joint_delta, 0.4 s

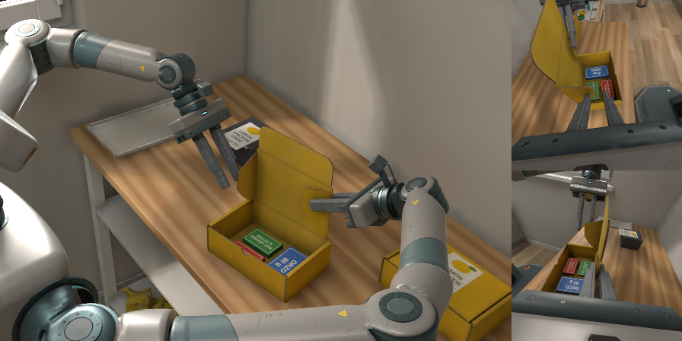R joints 98 45 -101 81 -26 63 -78, 670 -135 162, -8 86 -50, 100 9 0, 8. L joints 106 42 -98 108 -62 52 -26, 590 50 159, 6 -64 -77, -100 -9 0, 30. Torso joints 538. Base. Camera -185 -825 1034, 56 58 -59, 73 -68 3

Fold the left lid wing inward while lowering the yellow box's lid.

R486570524632437371430493 L492503486544464466538500 B500500500
